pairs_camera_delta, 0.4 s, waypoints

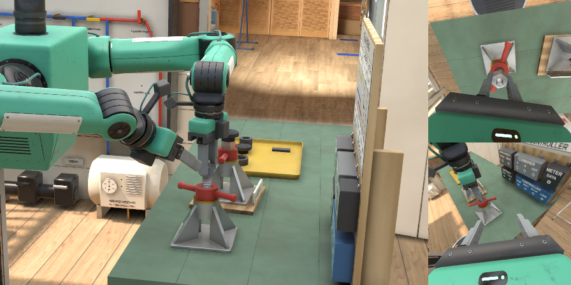R -70 33 1397, 50 40 77, 77 20 -61, 78. L -15 56 1631, -3 96 29, 44 -25 86, 32. Camera 1559, 3 -96 -28

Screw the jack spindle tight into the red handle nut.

R: position x=+0 y=+0 z=+0 | L: position x=+0 y=+4 z=+2 rotation rx=-1.5 ry=+48.6 rz=+14.5 grip=+19
